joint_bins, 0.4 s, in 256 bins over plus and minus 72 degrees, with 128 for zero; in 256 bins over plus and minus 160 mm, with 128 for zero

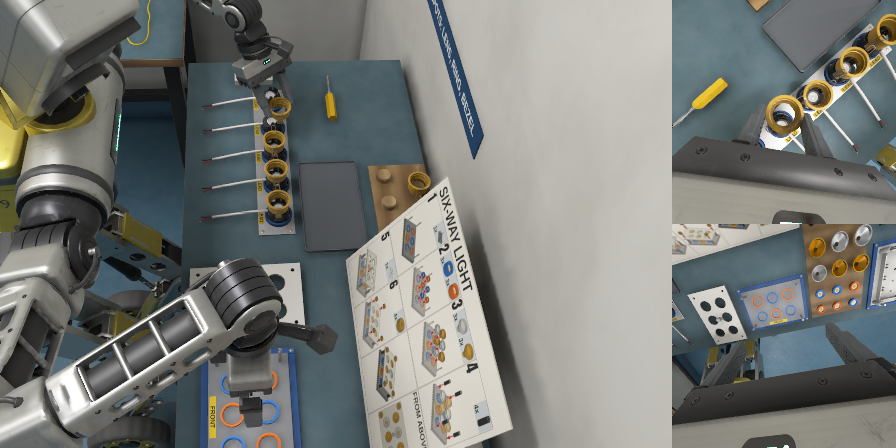R joints 14 111 9 114 -61 102 -153, 300 -390 311, 0 0 -100, 0 -100 0, 110. L joints 90 88 -102 127 86 -54 -17, 374 284 97, 31 -33 -89, -81 -58 -7, 47. Torso joints 335. Base. Camera 318 -681 1081, 12 55 -83, 99 -11 7

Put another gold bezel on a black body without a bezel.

128 128 128 128 128 128 128 255 125 134 126 131 124 132 125 100 128 128 128 128
